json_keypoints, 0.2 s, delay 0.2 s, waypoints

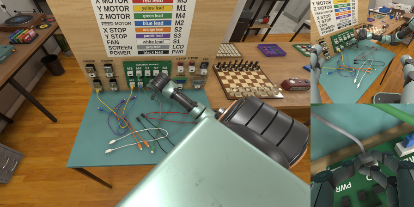R 550 -460 91, 55 -35 -76, 76 59 28, 2, tips 0 -9 143, 12 22 148, -12 -1 140. L 431 129 495, 0 -96 -29, -100 0 0, 126, tips 0 75 145, 12 -74 147, -12 -74 147. Base. Camera 107 -51 687, 45 -42 -78, -68 -73 0
{"right": {"points": [483.3, -418.2, 181.2, 541.5, -466.6, 87.4, 558.2, -453.6, 93.7], "thumb": [0.0, -8.5, 143.4], "index": [11.5, 21.9, 147.7], "middle": [-11.5, -0.7, 140.1]}, "left": {"points": [430.7, 243.5, 529.5, 357.5, 128.7, 494.9, 503.6, 128.7, 494.6], "thumb": [0.0, 75.1, 145.5], "index": [11.5, -74.1, 146.5], "middle": [-11.5, -74.1, 146.5]}, "base": [0.0, 0.0, 0.000]}

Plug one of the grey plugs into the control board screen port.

{"right": {"points": [492.5, -425.3, 181.1, 551.2, -472.9, 87.3, 566.4, -461.2, 93.0], "thumb": [0.0, 9.5, 134.2], "index": [11.5, -3.6, 137.6], "middle": [-11.5, -2.7, 138.9]}, "left": {"points": [430.9, 243.1, 529.5, 357.7, 128.3, 494.9, 503.8, 128.3, 494.5]}, "base": [0.2, 0.3, 0.000]}
